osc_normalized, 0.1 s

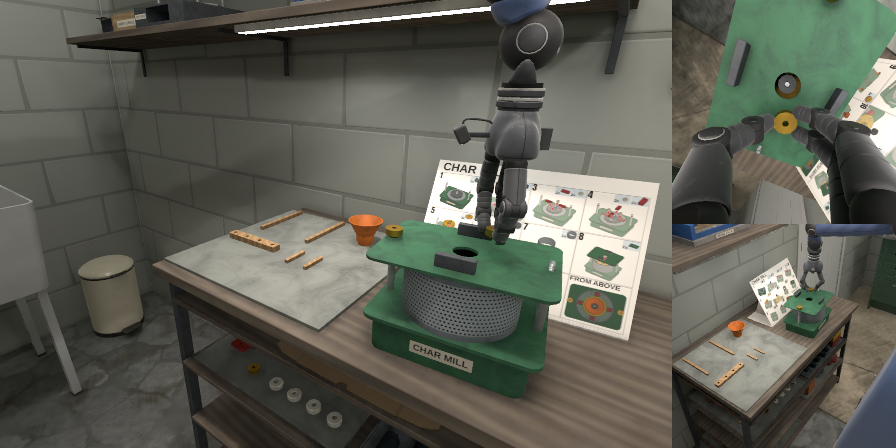R 906 -506 227, 0 0 -100, 77 64 1, 22, tips 0 -24 176, 15 20 178, -15 21 177. Base. Camera 351 -758 433, 61 71 -35, 76 -65 1

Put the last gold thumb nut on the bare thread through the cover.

[0.019, -0.113, -0.006, 0.000, 0.000, 0.000, 0.91, 0.000, 0.000, 0.000, 0.000, 0.000, 0.000, 0.000, 0.000, 0.000, 0.000, 0.000, 0.000]
